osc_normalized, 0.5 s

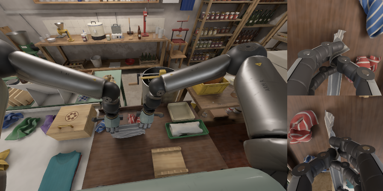R 412 -34 223, 0 20 -98, -100 0 0, 0, tips 0 -6 145, 23 -1 144, 0 11 148, -23 -3 145. L 407 145 226, 0 19 -98, 100 5 1, 0, tips 0 2 145, 23 4 144, 0 -13 149, -23 0 144. Base. Camera 135 -9 780, 68 -8 -73, -11 -99 0

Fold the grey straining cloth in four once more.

[-0.178, -0.002, -0.201, 0.000, 0.000, 0.000, 1.00, 0.000, 0.000, 0.000, 0.000, 0.000, 0.000, 0.000, 0.000, 0.000, 0.000, 0.000, 0.000, -0.181, -0.001, -0.198, 0.000, 0.000, 0.000, 1.00, 0.000, 0.000, 0.000, 0.000, 0.000, 0.000, 0.000, 0.000, 0.000, 0.000, 0.000, 0.000, 0.000, 0.000, 0.000]
